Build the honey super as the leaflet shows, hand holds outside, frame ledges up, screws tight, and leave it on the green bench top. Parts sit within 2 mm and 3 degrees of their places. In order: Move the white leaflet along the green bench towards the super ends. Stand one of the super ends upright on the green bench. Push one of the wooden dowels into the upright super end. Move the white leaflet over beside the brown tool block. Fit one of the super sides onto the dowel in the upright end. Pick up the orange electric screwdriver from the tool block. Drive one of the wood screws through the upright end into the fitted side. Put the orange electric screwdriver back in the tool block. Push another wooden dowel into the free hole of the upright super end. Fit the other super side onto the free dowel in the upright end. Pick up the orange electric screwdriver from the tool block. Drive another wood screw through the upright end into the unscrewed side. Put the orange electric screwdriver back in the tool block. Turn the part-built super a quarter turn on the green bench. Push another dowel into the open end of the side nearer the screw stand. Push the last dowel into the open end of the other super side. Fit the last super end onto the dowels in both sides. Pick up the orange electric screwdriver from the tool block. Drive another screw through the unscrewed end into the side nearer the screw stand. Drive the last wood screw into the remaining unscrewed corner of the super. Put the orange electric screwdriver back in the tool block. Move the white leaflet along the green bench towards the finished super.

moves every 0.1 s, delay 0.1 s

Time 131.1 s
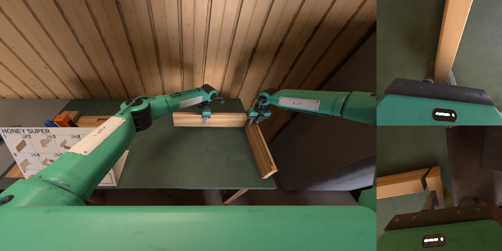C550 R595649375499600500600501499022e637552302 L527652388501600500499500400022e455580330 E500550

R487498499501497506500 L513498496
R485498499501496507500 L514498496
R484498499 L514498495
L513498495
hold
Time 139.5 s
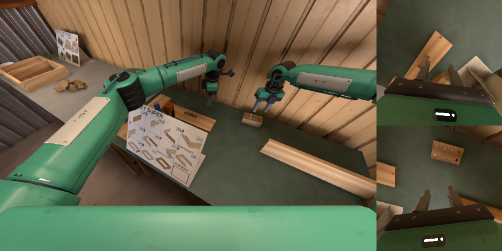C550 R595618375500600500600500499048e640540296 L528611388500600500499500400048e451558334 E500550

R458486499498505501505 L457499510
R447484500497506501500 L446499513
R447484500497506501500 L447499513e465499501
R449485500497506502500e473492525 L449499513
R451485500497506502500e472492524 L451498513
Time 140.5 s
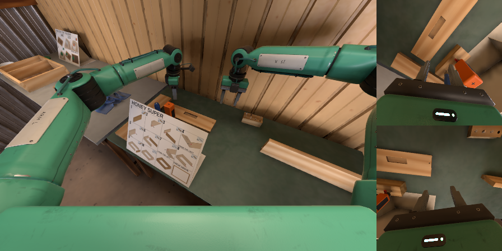C550 R547605376495599490598503478057e617532315 L480611401500600500499500400048e417558333 E500550

R448488500497506501507 L449500513
R448490500497506501500 L449499513
R449491500497506501500 L450499513e485497496
R449491500497506501500 L450499512
R449492500497506501506e456500515 L450498512
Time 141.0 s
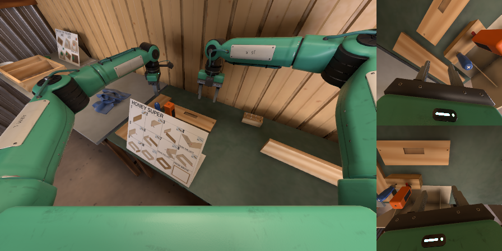C550 R517599376492599485594502466064e594530327 L451610410500600500499500400048e403557328 E500550

R448493501497506501500e454500513 L450498513
R448495501497507501500 L450499513
R449498501497506501500 L453500512
R450500502497506501500 L459499510
R452507503497506501500 L476499505
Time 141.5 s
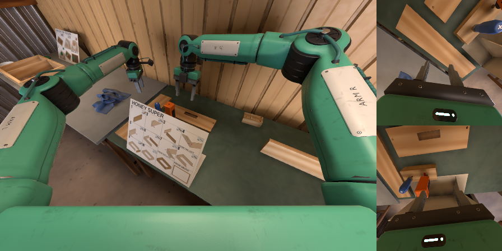C550 R490598378489597480590501456070e570532332 L426611417500600500499500400048e399557326 E500550

R459513504497506501500 L492499501
R476510502 L501498499
R493504500
R502499499
R502499498500500500500
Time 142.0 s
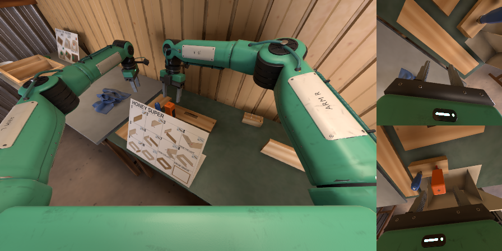C550 R478602379487597477587500451070e558536333 L424611417500600500499500400048e399557326 E500550

R501499499
hold
hold
hold
hold
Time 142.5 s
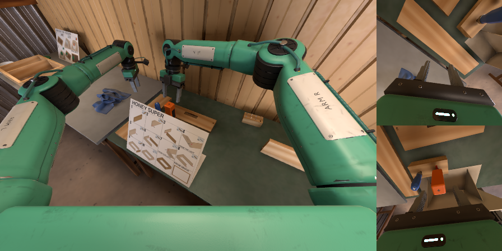C550 R478602379488597477587500451070e558537333 L424611417500600500499500400048e399557326 E500550

hold
R502499499 L502498498
R503499499 L503498498
hold
hold
R502499498
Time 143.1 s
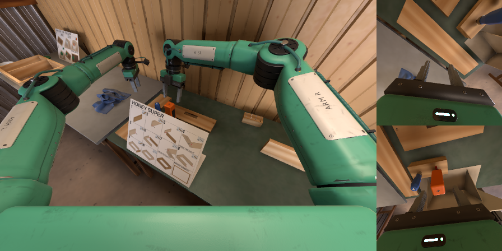C550 R479602379488597477587500451070e558537333 L424611417500600500499500400048e399557326 E500550

hold
R501502498
R497510498
R495520496500501500500
R494529493 L501499499
R495532492
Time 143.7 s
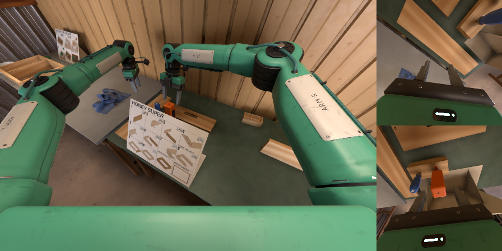C550 R477608378488597477587499450070e557541334 L424611417500600500499500400048e399557327 E500550

R496534491
R498531491
R498526492
R498516495
R500508497
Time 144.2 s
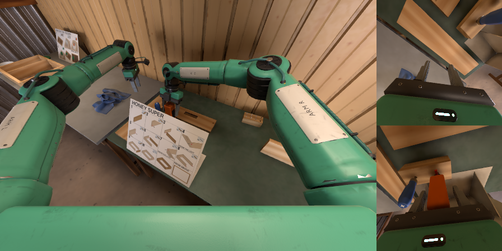C550 R475623375487597477587500450070e557547334 L424611418500600500499500400048e399557327 E500550

hold
hold
R501498499500500500460
R501498499500500500460
R501499498500500500460
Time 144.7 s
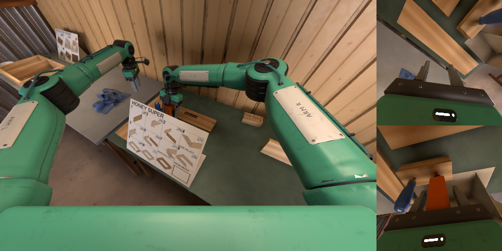C550 R475626374488597477587499450048e556549335 L424611418500600500499500400048e399557327 E500550

R501499498500500500490
R502499498500500500490
R502499499500500500490
hold
hold
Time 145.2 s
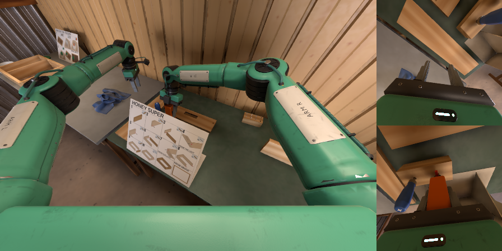C550 R475626374487597477587500450042e557548335 L424611418500600500499500400048e399557327 E500550

R501499498
hold
hold
hold
R502485499
R502470499
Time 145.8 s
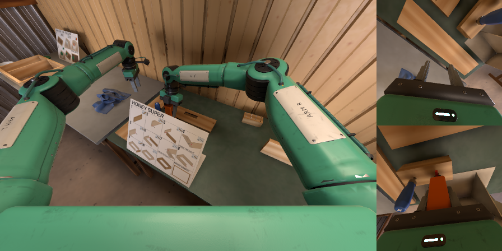C550 R475625374487597478587500450042e557548334 L424611418500600500499500400048e399557326 E500550

R501460499
R502460498 L501498497500500500500
R509461499500498500500
R520462502501495500500e510480498
R535469504501491500500e522483497
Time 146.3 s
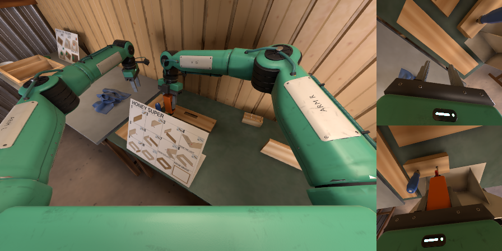C550 R476608375488597478587500451042e559539334 L424611417500600500499500400048e399557327 E500550

R548475506501488500500e531489497
R556481507501487500500e535493497
R557484508501486500500e535495495
R556486508501487500500e531495495
R556488508501487499500
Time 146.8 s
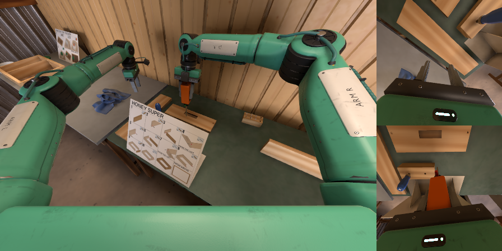C550 R500596378492597478595501470042e576532331 L424611417500600500499500400048e398557326 E500550

R557490508500487499500
R557491508500486500500
R557492509501486500500
R557493508501487500500
R557494508500487499500
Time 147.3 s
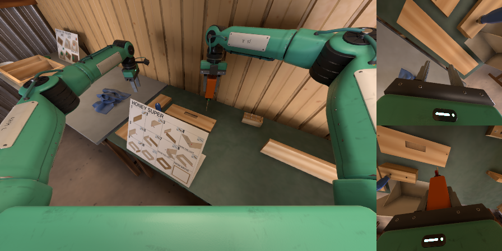C550 R532592384499597478600500497042e597530325 L424611417500600500499500400048e398557326 E500550

R557495508500487499500
R557496508500487499500
R556497508499487500500e517503492
R556499508499486500500e513501494
R556500508500486499500e513504494
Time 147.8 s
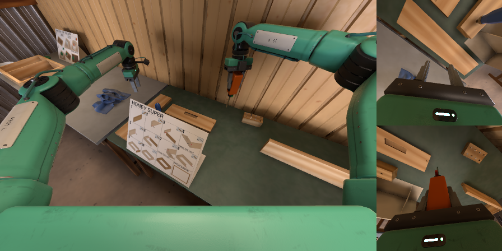C550 R562590389505597477598500521042e609531320 L424611417500600500499500400048e398557326 E500550

R556502507500487499500e512507496
R556504508499487499500e510509496
R555508508499487500500e507510499
R551513507499488500500e505512500
R533522504499491499500e501514502
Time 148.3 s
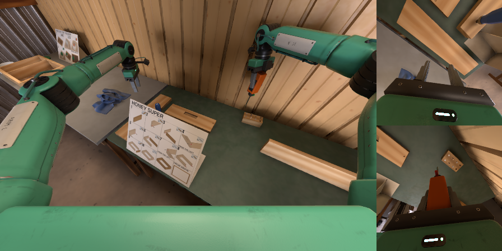C550 R589593394510597477591500542042e615534317 L424611417500600500499500400048e398557327 E500550

R516529501
R504524500
R499512499
R498504499
R499502498
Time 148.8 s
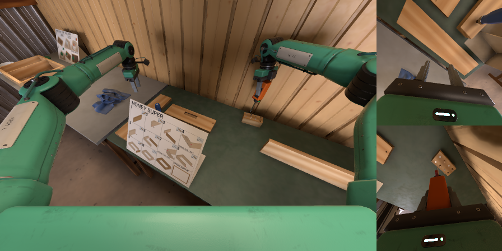C550 R599605395513596477587500549042e617540317 L424611417500600500499500400048e398557326 E500550

L500498498
hold
hold
hold
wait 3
R497497498
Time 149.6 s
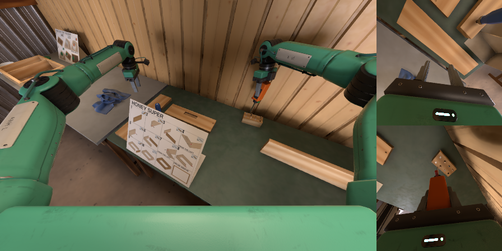C550 R599606395513597477587500549042e617540317 L424611417500600500499500400048e398557326 E500550

hold
hold
hold
R497506499501499500500
R495513500
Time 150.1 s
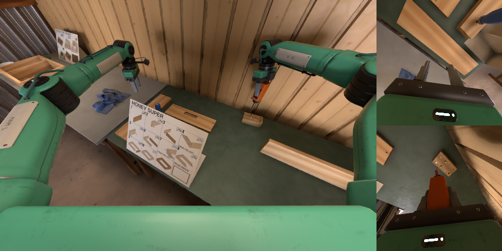C550 R598606395513597477587500549042e617540318 L424611417500600500499500400048e398557326 E500550

R495516500501499500500
R496513500
R497508499
R498505498
R499503498
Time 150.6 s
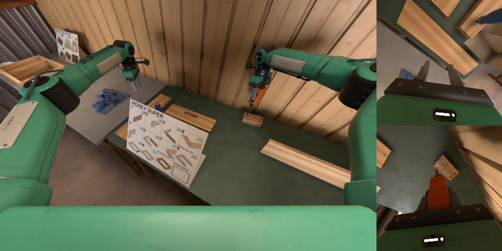C550 R596614396513597479586499551042e616543318 L424611417500600500499500400048e398557326 E500550

R500502498
R500503499
R501504499
R501505499
hold
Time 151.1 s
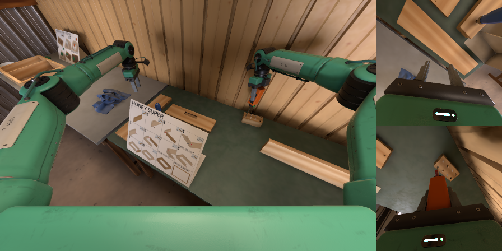C550 R596615396513597479586499551042e616544319 L424611418500600500499500400048e399557327 E500550

hold
hold
hold
hold
hold
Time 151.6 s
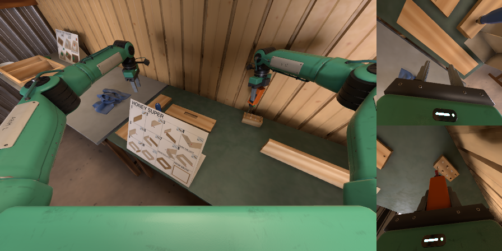C550 R596615396513597480586499551042e616544319 L424611418500600500499500400048e399558327 E500550

hold
hold
hold
hold
hold
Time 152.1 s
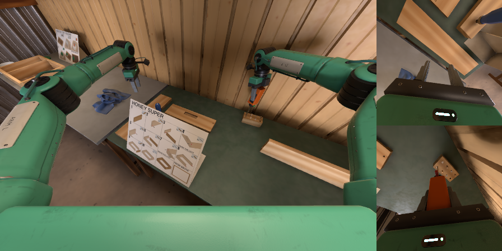C550 R596615396514597480586498550042e616544319 L424611418500600500499500400048e399558327 E500550

hold
hold
hold
hold
hold
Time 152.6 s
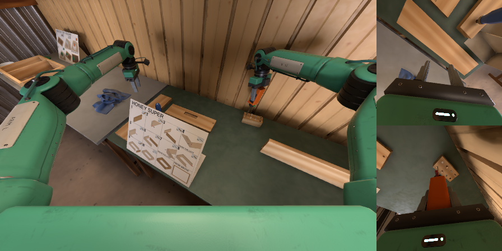C550 R596615396514597480586498550042e616544319 L424611418500600500499500400048e399557327 E500550

hold
R500503497
R500501497
R500497497
R500491497
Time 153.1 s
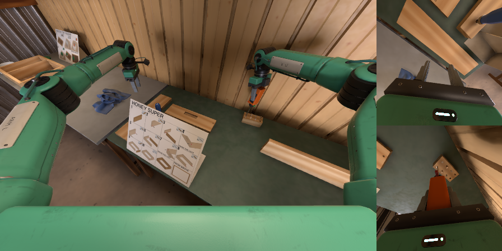C550 R596614396514597479586499551042e616544319 L424611418500600500499500400048e398557327 E500550

R500482498
R499474498
R498470498
R499470498
R499480498
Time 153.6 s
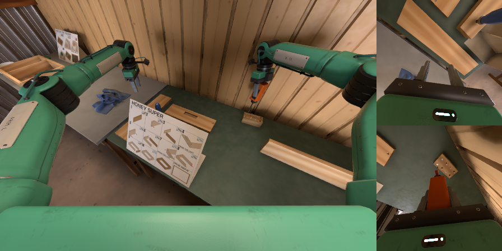C550 R596604396513597479586499551042e617539318 L424611417500600500499500400048e398557327 E500550

R500491499
hold
hold
hold
R499498498
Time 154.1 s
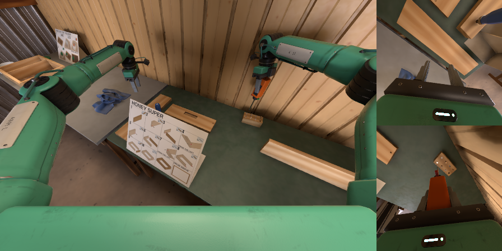C550 R596601396513597479586499551042e616538317 L424611417500600500499500400048e398557326 E500550

hold
hold
R500513499
R499526499
R500522498
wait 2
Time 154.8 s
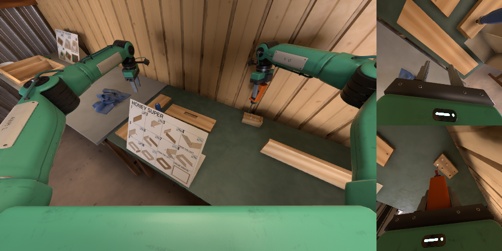C550 R596609395513597478586499551042e617542318 L424611417500600500499500400048e398557326 E500550

R499497498
hold
hold
hold
hold
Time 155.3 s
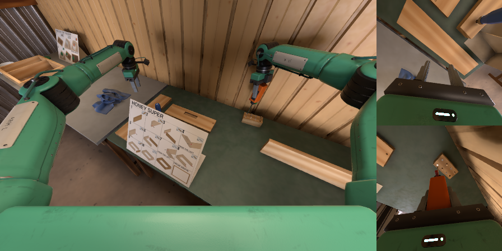C550 R596609396513597479586499551042e617542318 L424611417500600500499500400048e398557326 E500550

hold
R500505498
R501512498
R501513498e494506505
R500508499
R499503499
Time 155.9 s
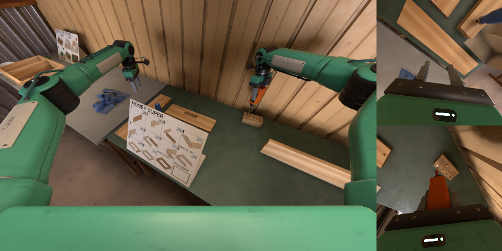C550 R597614395513597478586500550042e616543318 L424611417500600500499500400048e398557326 E500550

R499502498
R500503498
R500503498
hold
hold
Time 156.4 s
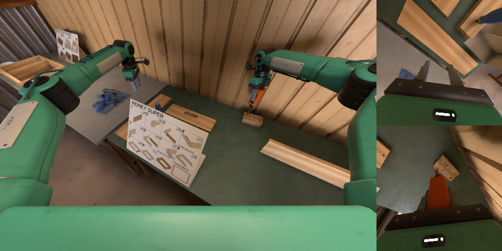C550 R597615396513597479586499551042e616544319 L424611418500600500499500400048e398557327 E500550

hold
hold
hold
hold
hold
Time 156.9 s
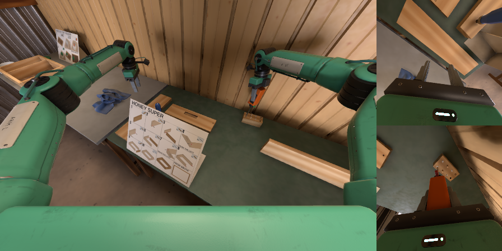C550 R597615396513597479586499551042e616544319 L424611418500600500499500400048e399557327 E500550

hold
hold
hold
hold
hold
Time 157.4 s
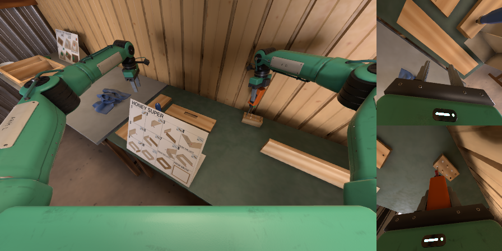C550 R597615396513597479586499551042e616544319 L424611418500600500499500400048e399557327 E500550

hold
hold
hold
hold
hold
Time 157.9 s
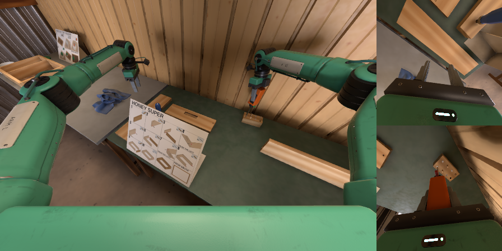C550 R597615396513597479586499551042e616544319 L424611418500600500499500400048e399557327 E500550

hold
R501502499
R501501499
R501499499
R501495498
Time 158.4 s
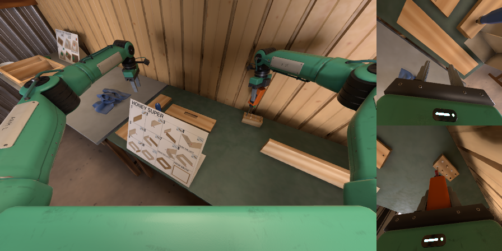C550 R597615396513597479586499551042e616544319 L424611418500600500499500400048e399557327 E500550

R501490498
R500481498
R499474498
R499469498
R499470499
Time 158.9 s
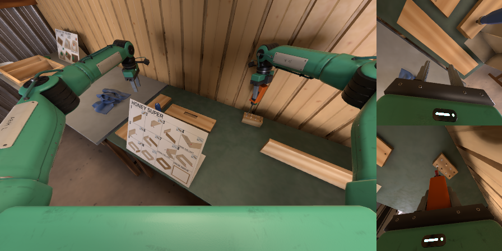C550 R597609395513597479586499551042e617541318 L424611417500600500499500400048e398557326 E500550

R499480499
hold
hold
hold
hold
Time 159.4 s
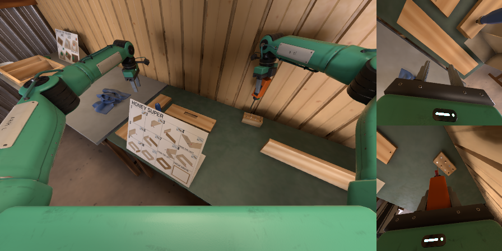C550 R597601395513597479586499550042e617538317 L424611417500600500499500400048e398557326 E500550

R499517498
R499533499
R500528499
hold
hold
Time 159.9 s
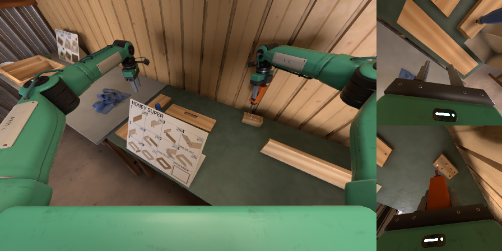C550 R597611396513597478586500551042e616543318 L424611417500600500499500400048e398557326 E500550

hold
hold
hold
hold
hold
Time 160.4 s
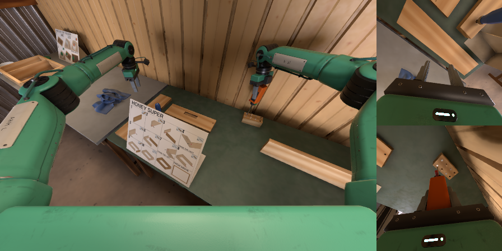C550 R597611396513597479586499551042e617543318 L424611417500600500499500400048e398557327 E500550

hold
R499502497
R500507497
R500508498
R500505498
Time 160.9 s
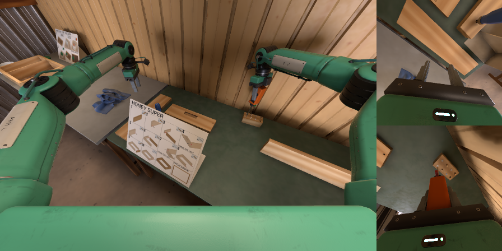C550 R597614395513597479586499551042e617544318 L424611417500600500499500400048e398557326 E500550

R499502498
R499503498
R500504499
R500505499
hold
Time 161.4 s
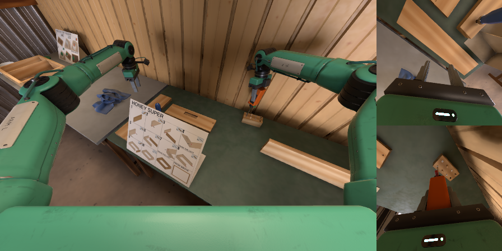C550 R597615396513597479586499550042e617544319 L424611418500600500499500400048e398557327 E500550

hold
hold
hold
hold
hold
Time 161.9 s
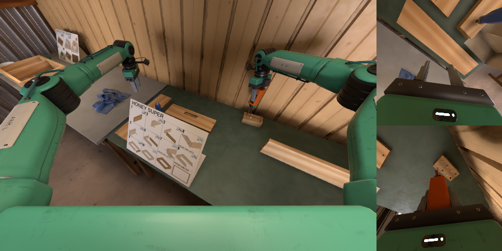C550 R597615396513597479586499551042e617545319 L424611418500600500499500400048e399557327 E500550

hold
hold
hold
hold
hold
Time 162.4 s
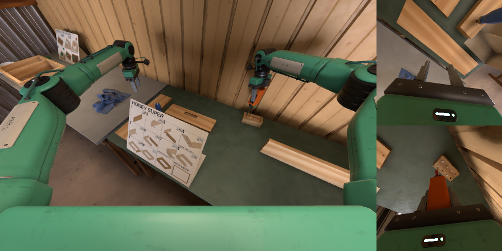C550 R597615396513597479586499551042e617545319 L424611418500600500499500400048e399557327 E500550

hold
hold
hold
hold
hold
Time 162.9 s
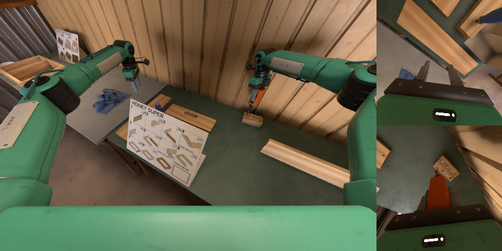C550 R597615396513597479586499551042e617545319 L424611418500600500499500400048e399557327 E500550

R501503498
hold
R501502498
R502500498
R501496498
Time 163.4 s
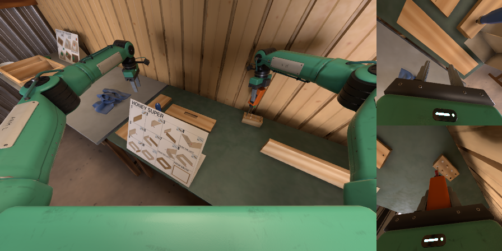C550 R597615396513597479586499551042e617545319 L424611418500600500499500400048e399557327 E500550

R501491498
R500481498
R499473498
R499469498e494487502
R499470499e493487502
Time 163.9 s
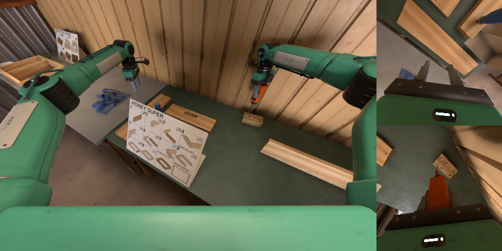C550 R597606395513597479586499551042e617540317 L424611417500600500499500400048e398557326 E500550

R499481499e493493504
R499492499
hold
R500498499
hold
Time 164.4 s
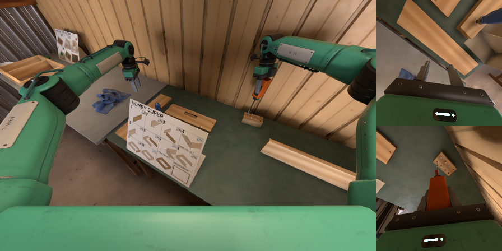C550 R597602395513597479586499550042e617537317 L424611417500600500499500400048e398557326 E500550

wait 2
R499498479
R499498459
R501497450
R500497454
R499498471499500500500
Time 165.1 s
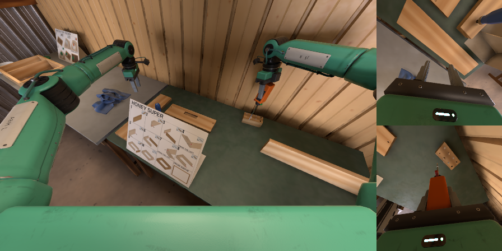C550 R597602380513597479586499551042e631536306 L424610417500600500499500400048e398557327 E500550

hold
hold
hold
hold
B498496498
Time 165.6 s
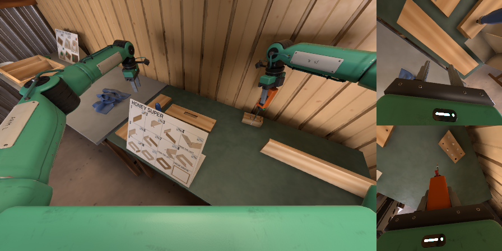C550 R597602375513597478586499551042e632536304 L424611417500600500499500400048e398557326 E500550

B494489496
B489480493
B484473489
R504498497 B480465486
B477458483
